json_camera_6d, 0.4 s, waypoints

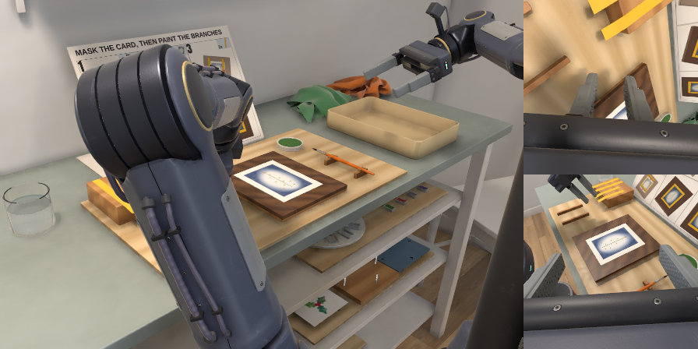R 247 -187 1007, -88 46 -6, -29 -44 85, 110. L -95 0 905, -18 49 85, -14 -87 47, 30. Base. Camera 506, 3 -89 -45
{"right": {"position": [0.247, -0.187, 1.007], "rotation": [-0.365, -0.769, -0.524, -0.290, -0.441, 0.849], "gripper": 0.110}, "left": {"position": [-0.095, 0.000, 0.905], "rotation": [-0.974, 0.037, -0.223, -0.141, -0.871, 0.471], "gripper": 0.030}, "base": [0.000, 0.000, 0.000]}

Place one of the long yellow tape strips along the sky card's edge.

{"right": {"position": [0.247, -0.187, 1.008], "rotation": [-0.364, -0.770, -0.524, -0.289, -0.442, 0.849], "gripper": 0.110}, "left": {"position": [-0.145, 0.017, 0.869], "rotation": [-0.747, 0.280, -0.602, -0.458, -0.874, 0.161], "gripper": 0.030}, "base": [0.000, 0.000, -0.001]}
